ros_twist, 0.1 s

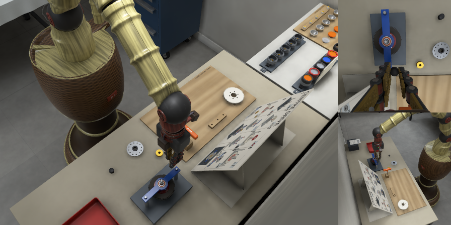R 668 -163 162, 1 -1 -100, -99 14 -1, 17. Base. Camera 908 -507 1039, -34 45 -83, 79 61 1

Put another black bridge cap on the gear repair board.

twist: {linear: {x: -0.211, y: 0.073, z: 0.012}, angular: {x: 0.00, y: 0.00, z: 0.00}}
gripper: {position: 0.000}
cmd_vel: {linear: {x: 0.000, y: 0.000}, angular: {z: 0.00}}
